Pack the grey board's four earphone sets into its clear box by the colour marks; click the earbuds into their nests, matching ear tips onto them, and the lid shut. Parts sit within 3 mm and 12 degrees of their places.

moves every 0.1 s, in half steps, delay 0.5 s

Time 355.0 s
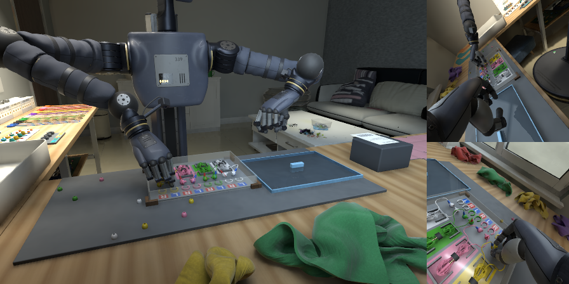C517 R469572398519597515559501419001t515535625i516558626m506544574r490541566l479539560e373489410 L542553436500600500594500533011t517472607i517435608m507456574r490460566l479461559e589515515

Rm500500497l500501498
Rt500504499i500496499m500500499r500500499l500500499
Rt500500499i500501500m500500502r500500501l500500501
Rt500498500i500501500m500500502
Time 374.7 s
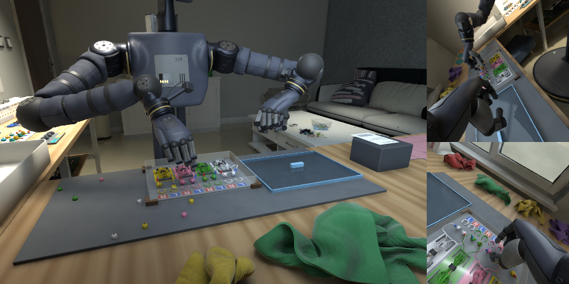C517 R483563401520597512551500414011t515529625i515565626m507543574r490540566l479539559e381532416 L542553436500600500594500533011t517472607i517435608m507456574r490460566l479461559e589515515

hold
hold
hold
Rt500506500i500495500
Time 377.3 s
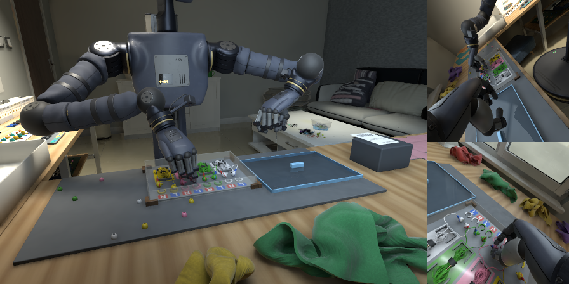C517 R484570401514598510558500419002t515535624i516558626m507545566r490541559l478541553e381535417 L541553436500600500594500533011t517472607i517435608m507456574r490460566l479461559e589515514

R507502498455434519500
R507502495454436512500
R504504496461444507500e483482498
R503504494470460503500
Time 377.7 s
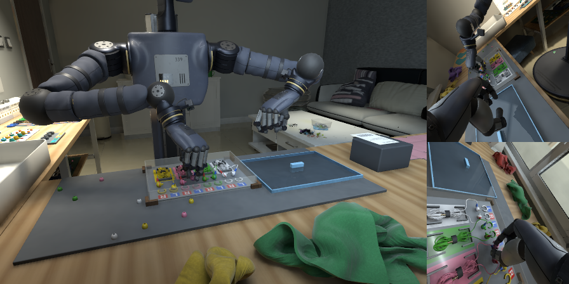C517 R485569400490599488588503453002t515535624i516558626m507545566r490541559l478541553e387526412 L542553436500600500594500533011t517472607i517435608m507456574r490460566l479461559e589515515

R501502496483476501500
hold
R500500500497498500500
hold
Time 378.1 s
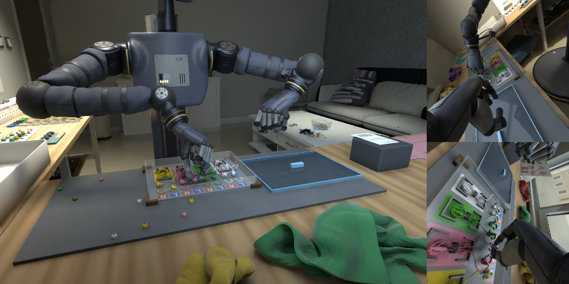C517 R487569398493587452600506497002t515535624i516558626m507545566r490541559l478541553e388521410 L542553436500600500594500533011t517472607i517435608m507456574r490460566l479461559e589515515

hold
hold
hold
hold
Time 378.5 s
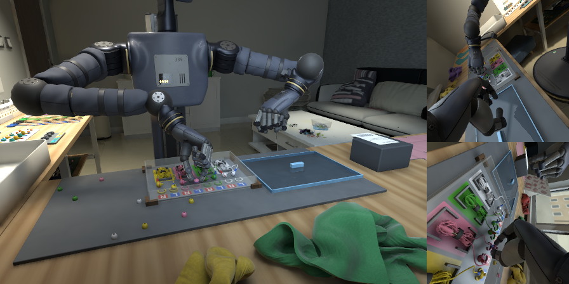C517 R488569397500581442599508512002t515535624i516558626m507545566r490541559l478541553e385519410 L542553436500600500594500533011t517472607i517435608m507456574r490460566l479461559e589515515

R500508500501500501500
R500514500502502504500
R500510500
R500504500
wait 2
Rt501506499i501494498
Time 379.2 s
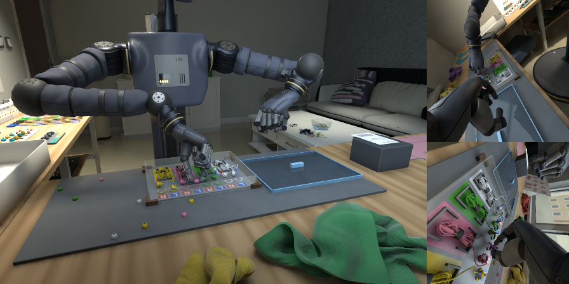C517 R488570397500581442599508512002t515535624i516558626m507545566r490541559l478541553e386520410 L542553436500600500594500533011t517472607i517435608m507456574r490460566l479461559e589515515

Rt500502500i500498500
Rt500499500i500501500
Rt500498500i500502500
Rt500497499i500503499
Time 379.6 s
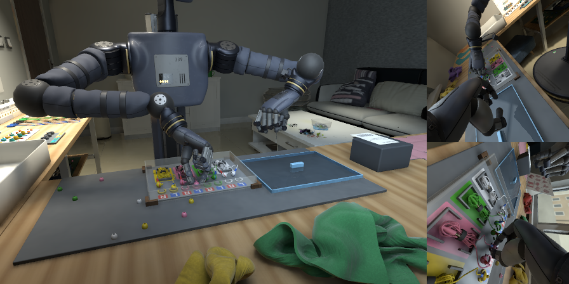C517 R488571397498581442599510511002t515535624i516558626m507545566r490541559l478541553e386520410 L542553436500600500594500533011t517472607i517435608m507456574r490460566l479461559e589515515

hold
Rt500498500i499503500
Rt500499500
Ri499503501
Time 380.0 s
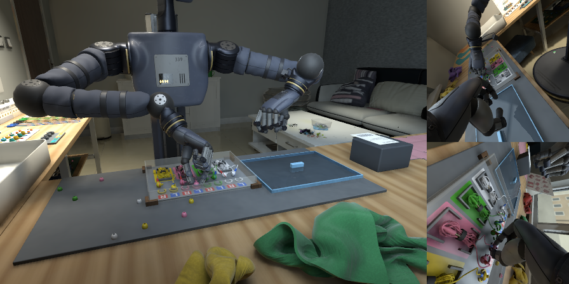C517 R488571397498581442599510511003t515534625i516559626m507545566r490541559l478541553e386520410 L542553436500600500594500533011t517472607i517435608m507456574r490460566l479461559e589515515

Rt500501500i499503501
hold
Ri499504501
hold
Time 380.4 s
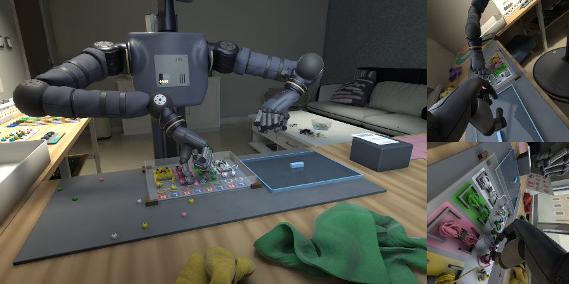C517 R487572397498581442599510511007t515531624i516561625m507545566r490541559l478541553e386520410 L542553436500600500594500533011t517472607i517435608m507456574r490460566l479461559e589515515

hold
R500482500t500498500i499507500m500500502r500500502l500499501
R500462500500502500500t500497500i499508500m500499505l500500503
R493450496499510499500i500503499l500500503
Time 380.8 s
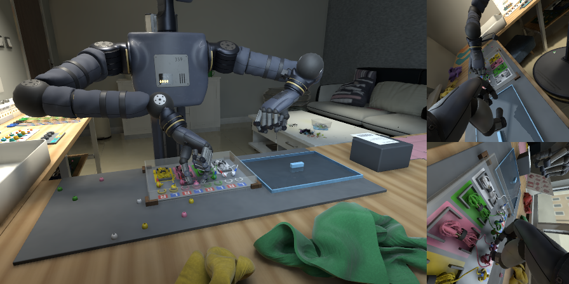C517 R487571397498581442599510511007t515531624i515561625m507545566r490541559l478541553e386520410 L542553436500600500594500533011t517472607i517435608m507456574r490460566l479461559e589515514

R480452492497524497500i500499500m499501503r500500502l500500503
R461468486495546493500i500497500m499500502r500500502e493500502
R445488480494564489500m500500502r500500502l500500502e499518507
R450498481491560489500m500500502r500500502e502524507
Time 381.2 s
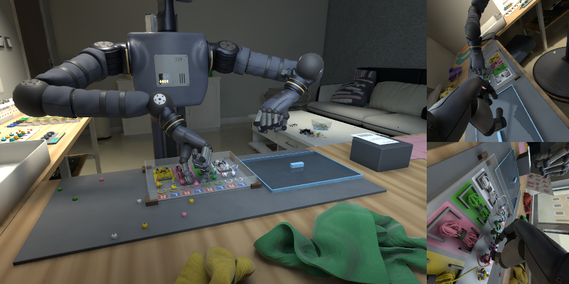C517 R487570397498582442599510511008t515531624i515564626m507545566r490541559l478541553e386519410 L542553436500600500594500533011t517472607i517435608m507456574r490460566l479461559e589515515

R466500487493544493500m500500502r500500502
R484500494497522497500i500499500m500500502r500500502l501500501
R494502497497508500500
Rr500499501l501499501
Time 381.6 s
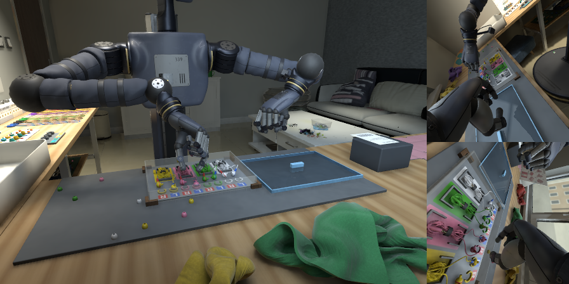C517 R483561395490581442599507492012t515529624i515567626m506544571r490541562l478540557e385517409 L542553436500600500594500533011t517472607i517435608m507456574r490460566l479461559e589515515

Rr500499501
hold
Rl500499501
hold
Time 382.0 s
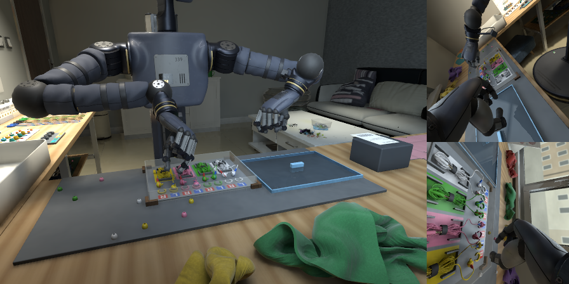C517 R475561392476579444592500461011t515529624i515565626m506544573r490541564l478540558e385521410 L542553436500600500594500533011t517472607i517435608m507456574r490460566l479461559e589515515

hold
R500514500
R500530500
R499538499
R499538499
R499534501
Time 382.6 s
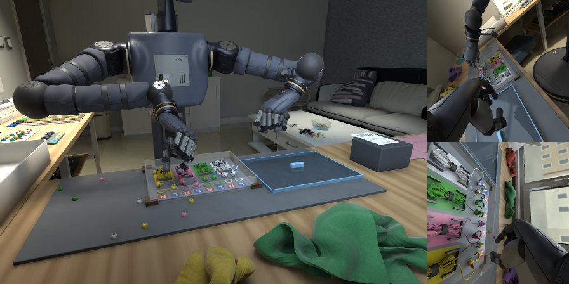C517 R474561392475579444592500460011t515529624i515565626m506544574r490540566l479539560e386521410 L542553436500600500594500533011t517472607i517435608m507456574r490460566l479461559e589515515

R500530503
R500518500
hold
hold
